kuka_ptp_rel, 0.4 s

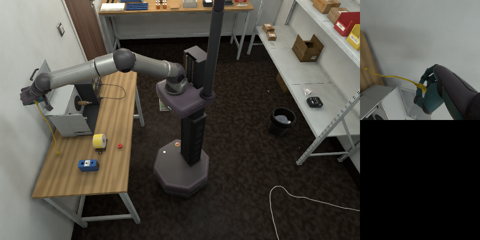R joints -5 52 -35 55 -6 38 -5, 744 -240 1312, -12 -58 -81, 98 -20 0, 3, tips 18 34 106, 19 59 108, 7 45 63, -10 42 56, -22 42 51. Torso joints 923. Base. Camera 596 808 2115, -37 -52 -77, -82 57 0

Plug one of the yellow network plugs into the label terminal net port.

PTP_REL {A1 3.21, A2 -3.96, A3 2.40, A4 -8.25, A5 0.14, A6 8.50, A7 -7.31}
GRIP(0.0)
SET_index({index_x 0.3, index_y -0.6, index_z -1.0})
